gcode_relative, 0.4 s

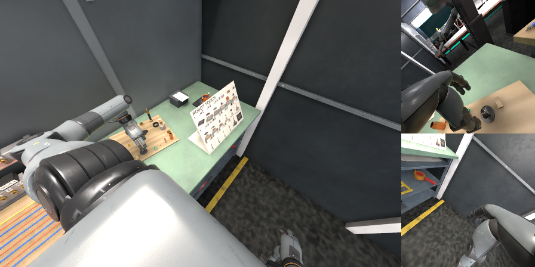R 291 -197 835, 1 1 -100, 100 0 1, 96, tips 17 -13 122, 29 106 123, 6 107 125, -18 107 121. L 209 596 916, 0 0 -100, 4 100 0, 67, tips 17 -5 124, 27 -88 125, 6 -88 125, -13 -40 67. Base. Head 40 52. Camera 104 49 1544, 48 40 -78, 64 -77 0

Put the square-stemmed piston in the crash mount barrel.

T2 G91 G1 X0.0 Y0.0 Z0.0 A0.0 B0.0 C0.0 S66.8
M100 (base) -19.1 0.0 0.0
